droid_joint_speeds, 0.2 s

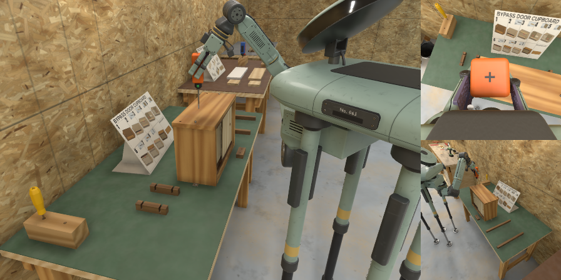R joints 43 109 -37 97 111 -103 19, 640 129 478, 35 45 -82, 79 -61 0, 41. Torso joints 606. Base. Camera -295 719 731, 74 -51 -45, -58 -82 -2

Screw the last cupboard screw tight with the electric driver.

[-0.14, 0.05, -0.01, 0.21, 0.18, 0.18, 0.08, 0.83, -0.010, 0.000, 0.000, 0.00]
